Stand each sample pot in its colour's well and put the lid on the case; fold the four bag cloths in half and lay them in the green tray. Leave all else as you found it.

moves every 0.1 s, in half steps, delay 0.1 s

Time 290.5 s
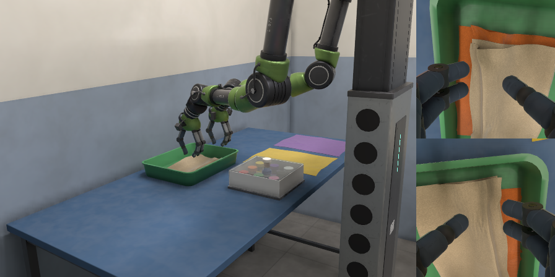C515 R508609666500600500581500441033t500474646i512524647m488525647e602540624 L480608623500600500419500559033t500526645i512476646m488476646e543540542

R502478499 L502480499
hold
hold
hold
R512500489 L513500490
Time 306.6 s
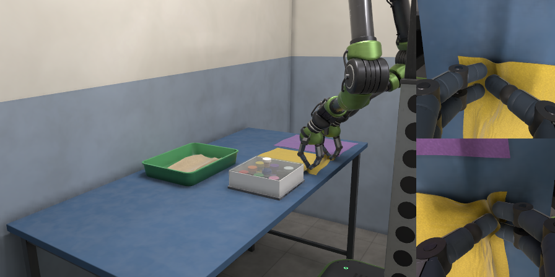C515 R626632671500600500581500441000t500503642i512515645m488515645e712534681 L597628630500600500419500559012t500515645i512486647m488486647e613533544

L500490500i500485500
L500492500t500508500
L500492500
L502494499i500499500m500499500
L502494499
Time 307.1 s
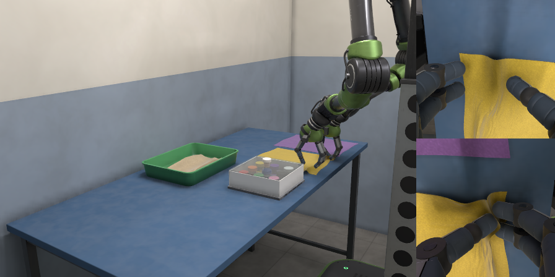C515 R626632671500600500581500441000t500503642i512515645m488515645e712534681 L596625630500600500419500559041t500530645i512472647m488472646e613533543

L500496500
L500496500
hold
hold
hold
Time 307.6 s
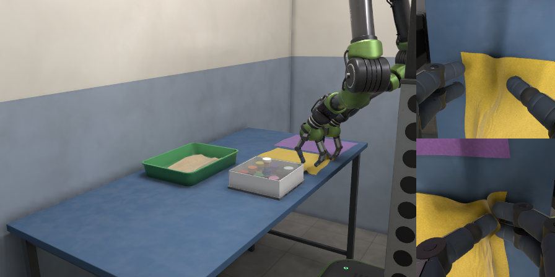C515 R626632671500600500581500441000t500503642i512515645m488515645e712534681 L597624630500600500419500559041t500530645i512472647m488472646e613532542

L500512503i500501500
L500522507t500496499i500504499m500503499
L503530510t500498500i500502500m500502500
L503532510t500496500i500503500m500503500
L503530510t500501500i500499500m500499500
L501526509499502498500t500501500i500499500m500499500
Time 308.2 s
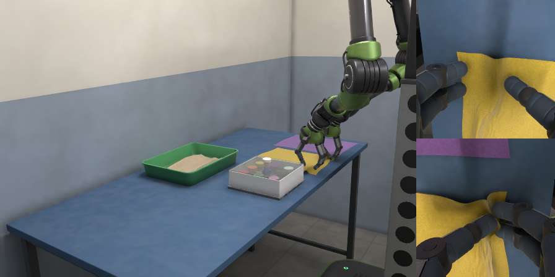C515 R626632671500600500581500441000t500503642i512515645m488515645e712534681 L597629632500600500419500559035t500526645i512475647m488474646e612534546

L501518504i500499500
hold
hold
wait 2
L500506500
L500508500
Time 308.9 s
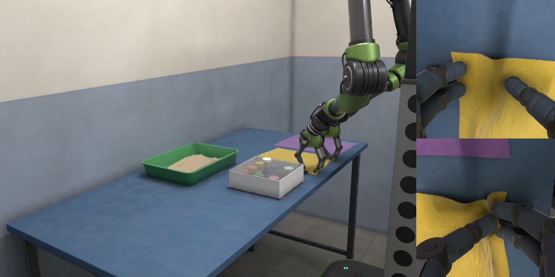C515 R626632671500600500581500441000t500503642i512515645m488515645e712534681 L597631633500600499420501559037t500528645i512474647m488473646e612535547

L500510500
L500510500i500501500
Lt500497500i500503500m500502500
Lt500495499i500505499m500504499
Lt500494499
hold
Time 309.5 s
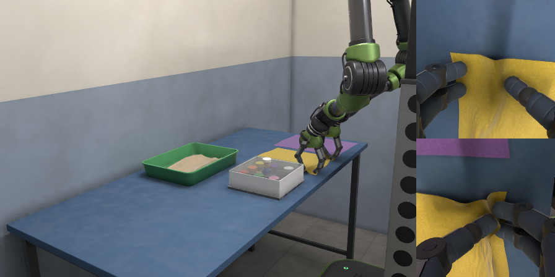C515 R626632670500600500581500441000t500503642i512515645m488515645e712534681 L597632633500600499420501559036t500527645i512474646m488475646e613535548

Lt500496499m500502500
Lt500498500
Lt500499500i500504500m500500501
Lt500500501i500503501m500499501
Lt500499500i500504500m500501500
Lt500491497i500510498m500506498
L500508500t500482493i500517495m500513496
L500506500t500479492i500521494m500516495
Lt500484494i500518495m500513496
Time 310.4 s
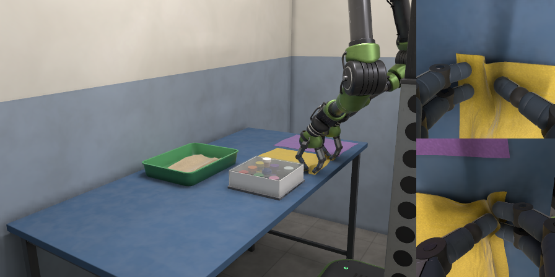C515 R626632671500600500581500441000t500503642i512515645m488515645e712534681 L597633633501600499420501559012t500513640i512483644m488485643e612535548

L500504500t500490497i500512497m500510497
L500506500t500492498i500509498m500508498
L500508500t500491497i500510497m500509498
L500510500i500511497
Lt500490496m500511497
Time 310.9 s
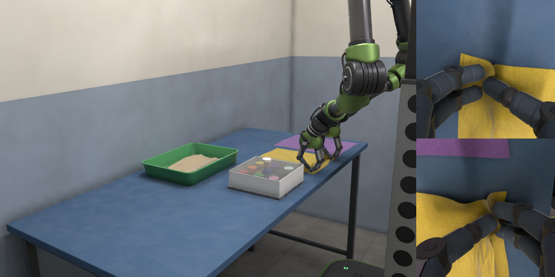C515 R626632670500600500581500441000t500503642i512515645m488515645e712534681 L597633633500600499420501559000t500506640i512491644m488491644e612535548

L500508497i500512496m500511496
Lt500489496
Li500512495m500512495
Li500513495
L500508497t500489495
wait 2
R497488502 L497494500501498502500
R494474505501500502500 L494480502
R490460507 L492462503502500503500t500488494
R491452509502500503500 L491450504502500503500i500514494m500512495
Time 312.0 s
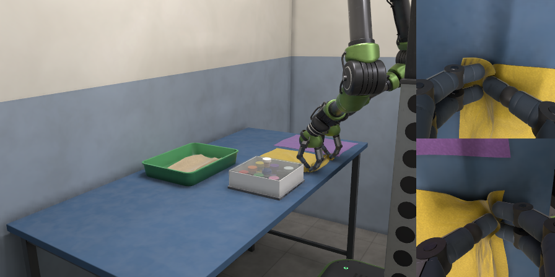C515 R625629671500600500581501441000t500503642i512515645m488515645e713533681 L596631633500600500419500559000t500506640i512491645m488492644e613534547

R489448508502500503500 L491444504502500503500
R489448508502500503500 L488444504502500503500
R487450509502500503500 L488448504502500503500t500488494i500513494
R490452510502500503500 L491452504502500503500
R490460507502500503500 L492460503502498503500
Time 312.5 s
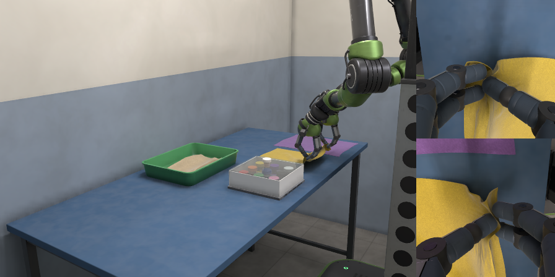C515 R623618673497600502581503441000t500503642i512515645m488515645e716532681 L594619634497600502419497559000t500506640i512492644m488492644e614533543

R494470505 L494470502
R497484502 L496482501501500502500m500512495
hold
Lt500487494
Li500513494
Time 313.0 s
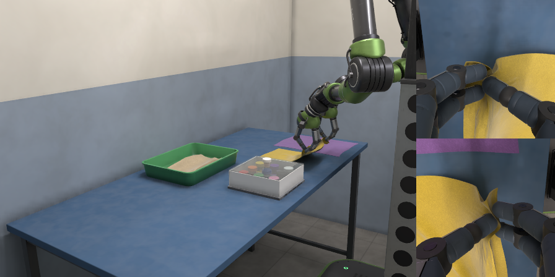C515 R622612674496600503580505441000t500503642i512515645m488515645e718531680 L593613635496600503419495559000t500505641i512492645m488492644e614532541

hold
Li500514494
hold
hold
R500504503 Lt500487493m500513494
hold
hold
R500502500
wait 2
R494486505502500503500 L492488506501500502500
R485470511504500505500 L484472512504500505500
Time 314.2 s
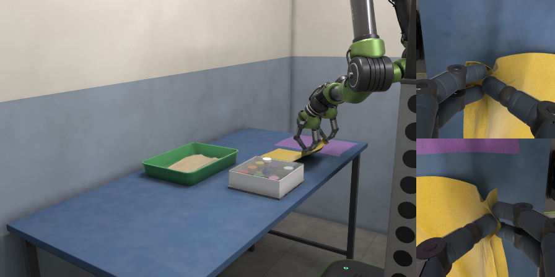C515 R622612674496600503580505441000t500503642i512515645m488515645e718531680 L593613635496600503419495559000t500505641i512493645m488492644e614532541

R476454518505500506500 L476452518505500506500
R471442521506500508500 L471442521506500508500
R468436524508500507500 L468436524506500508500
R466434525509500509500 L466434525506500508500
R466434525507500510500 L466432525506500508500
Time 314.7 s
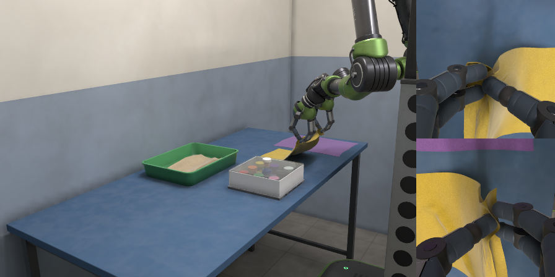C515 R616600678491599507580511441000t500503642i512515645m488515645e718531677 L587601639491599507420489558000t500505641i512493645m488492644e617532541

R464434526507500510500 L465432523507500510500
R464434526507500510500 L463432524505500511500
R464434526507500510500 L463434524505500511500
R466434525506500508500 L464434526506500508500
R464434526506500508500 L464434526506500508500
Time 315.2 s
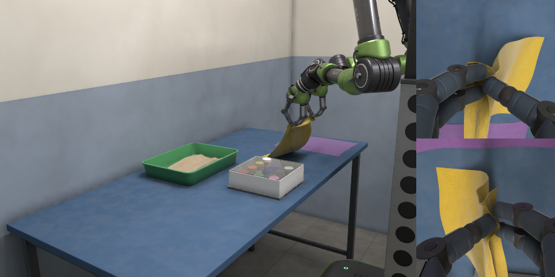C515 R608585684484598512579520442000t500503642i512515645m488515645e716533674 L579586645484598511421480558000t500505641i512493645m488492644e620533544

R464434526509500509500 L464434526507500510500
R463436527509500509500 L463434527505500511500
R464436526507500510500 L463436527505500511500
R463436527506500508500 L463436527507500510500
R463436527506500508500 L462436526506500508500
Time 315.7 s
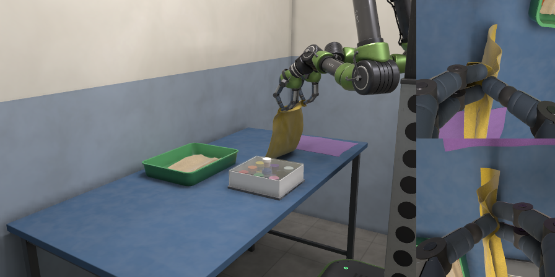C515 R600572689478596516578527443000t500503642i512515645m488515645e712535671 L572572650478596516422473557000t500505641i512493645m488492644e621535549

R461436528506500508500 L463436527506500508500
R461438528506500508500 L461438528506500508500
R460440530507500510500 L460440530507500510500
R458444531506500508500 L455442530506500508500
R455444533506500508500 L455444533506500508500
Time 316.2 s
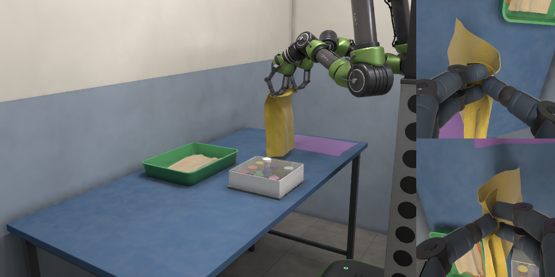C515 R591556696472594521576535445000t500503642i512515645m488515645e700538669 L562557657472594521424465555000t500505641i512493645m488492644e620538561

R453446534506500508500 L453446534506500508500
R452448535505500506500 L452448535506500508500
R450450537505500506500 L450450537505500506500
R450454537504500505500 L450454537504500505500
R451462538 L450462537
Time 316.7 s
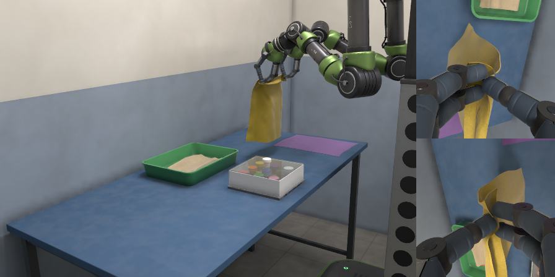C515 R581546703467591524574541446000t500503642i512515645m488515645e689540669 L552546664467591524426459554000t500505641i512493645m488492644e617540571

R454470536502500503500 L452468533
R461478528 L461478528501500502500
R471484521 L471484521
R484490512 L484492512
hold
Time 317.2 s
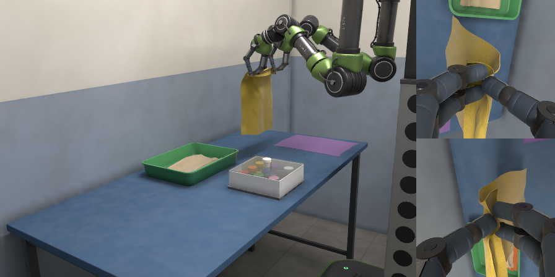C515 R571539711466590525573543447000t500503642i512515645m488515645e674541672 L542539672466591525427458553000t500505641i512493645m488492644e610541585

R500500500
L502500499
hold
hold
hold
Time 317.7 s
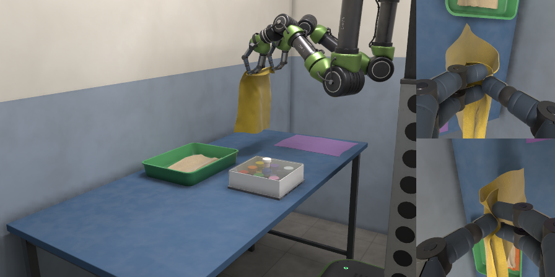C515 R570538711465590525573543447000t500503642i512515645m488515645e674541672 L542538672466591525427458553000t500505641i512493645m488492644e610541585

hold
R503502498
hold
hold
R502500499
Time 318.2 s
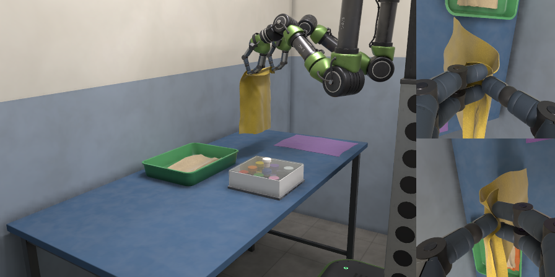C515 R571538711465590525573543447000t500503642i512515645m488515645e674541672 L542538672466591525427458553000t500505641i512493645m488492644e610541585

hold
hold
hold
hold
hold
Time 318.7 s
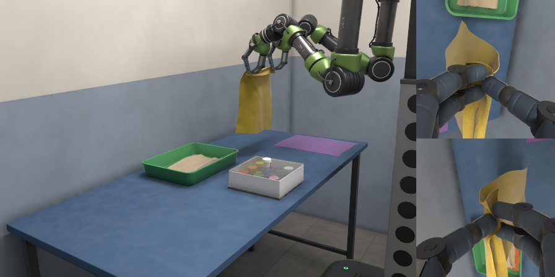C515 R571538711465590525573543447000t500503642i512515645m488515645e674541672 L542538672466591525427458553000t500505641i512493645m488492644e610541585

hold
hold
hold
hold
hold
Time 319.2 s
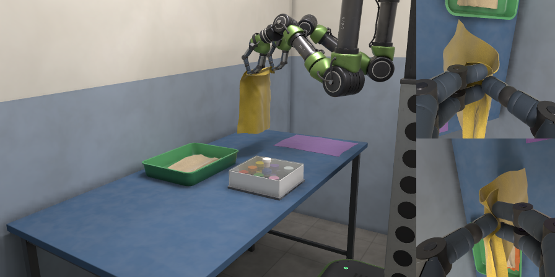C515 R571538711465590525573543447000t500503642i512515645m488515645e674541672 L542538672466591525427458553000t500505641i512493645m488492644e610541585

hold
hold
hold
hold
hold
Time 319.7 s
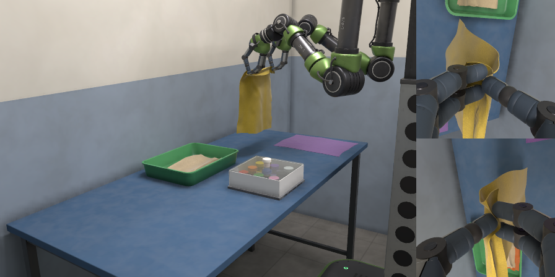C515 R571538711465590525573543447000t500503642i512515645m488515645e674541672 L542538672466591525427458553000t500505641i512493645m488492644e610541585

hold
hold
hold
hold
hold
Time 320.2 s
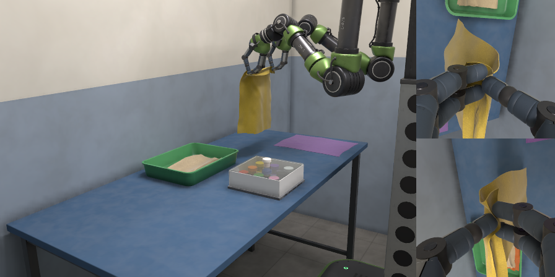C515 R571538711465590525573543447000t500503642i512515645m488515645e674541672 L542538672466591525427458553000t500505641i512493645m488492644e610541585

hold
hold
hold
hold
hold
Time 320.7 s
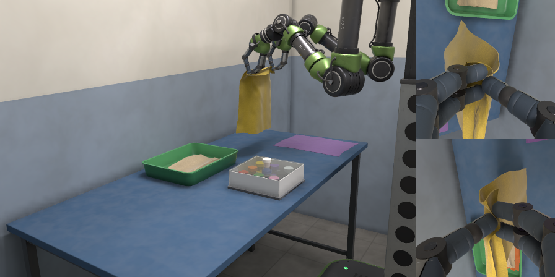C515 R571538711465590525573543447000t500503642i512515645m488515645e674541672 L542538672466591525427458553000t500505641i512493645m488492644e610541585

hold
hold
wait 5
B501503500
B503512500
B505523500
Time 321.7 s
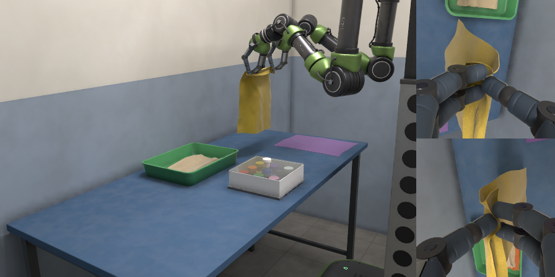C515 R570538710465590525573543447000t500503642i512515645m488515645e673541670 L541538671466591525427458553000t500505641i512493645m488492644e608541584

B507533500
B509541500
B510549500
B512555500
B513559500
